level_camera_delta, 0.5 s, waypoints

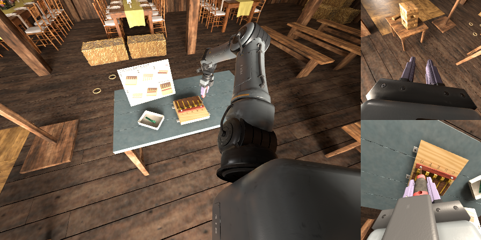R 176 623 726, 0 100 -1, -69 -1 -73, 32. L -341 554 -733, -71 61 35, 45 0 89, 30. Head -81 53. Camera 821, 0 80 60, 100 0 0

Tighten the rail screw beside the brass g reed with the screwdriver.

R495505497501630499469 L500499499500500500500
